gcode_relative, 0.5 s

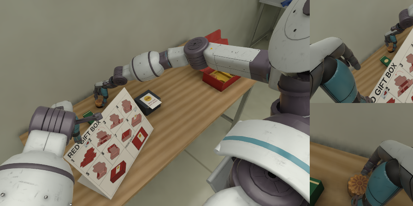R 968 80 816, -1 43 -91, 100 0 0, 33, tips 21 21 153, 21 93 154, 9 56 78. L 594 355 1144, 17 -4 -99, -95 25 -17, 50, tips 21 -10 153, 21 -106 155, 9 -54 92. Base. Camera 87 440 1697, 50 -48 -72, -71 -70 -4

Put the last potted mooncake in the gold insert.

T1 G91 G1 X-5.9 Y-24.9 Z64.5 A-0.5 B0.7 C2.2 S18.2
T2 G91 G1 X0.0 Y0.0 Z0.0 A0.0 B0.0 C0.0 S50.0
